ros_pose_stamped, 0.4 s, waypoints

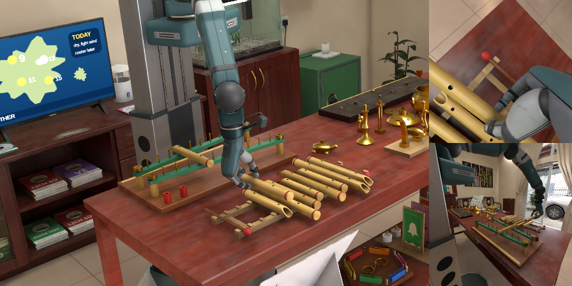R 550 -365 890, 16 58 -80, -20 -77 -60, 8, tips 15 30 124, 16 61 125, 6 45 63. Base. Camera 1426 -1499 1551, -61 70 -36, 77 63 -10
pose: {position: {x: 0.5500, y: -0.3654, z: 0.8902}, orientation: {x: -0.941, y: 0.123, z: -0.045, w: 0.312}}
gripper: {position: 0.0083}
thumb: {thumb_x: 0.0151, thumb_y: 0.0296, thumb_z: 0.1243}
index: {index_x: 0.0161, index_y: 0.0614, index_z: 0.1252}
middle: {middle_x: 0.0064, middle_y: 0.0445, middle_z: 0.0631}
base: {forward: 0.0000, left: 0.0000, turn_left: 0.000}

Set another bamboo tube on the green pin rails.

pose: {position: {x: 0.5177, y: -0.3204, z: 0.9253}, orientation: {x: -0.941, y: 0.118, z: -0.042, w: 0.315}}
gripper: {position: 0.0000}
thumb: {thumb_x: 0.0170, thumb_y: 0.0475, thumb_z: 0.1191}
index: {index_x: 0.0181, index_y: 0.0448, index_z: 0.1192}
middle: {middle_x: 0.0064, middle_y: 0.0446, middle_z: 0.0631}
